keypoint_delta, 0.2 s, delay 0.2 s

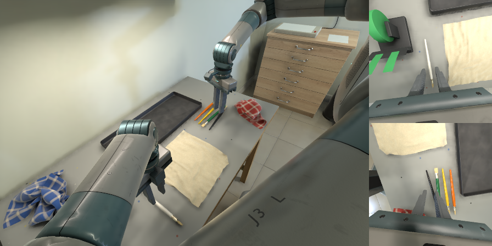R 136 516 659, 0 100 0, -54 0 84, 26. L -111 524 254, 0 100 0, 62 1 78, 31. Base. Camera 1378, -3 67 74, 100 5 0

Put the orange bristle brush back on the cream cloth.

R503500519505499506493499497 L494501500501500500501500500 B500500500
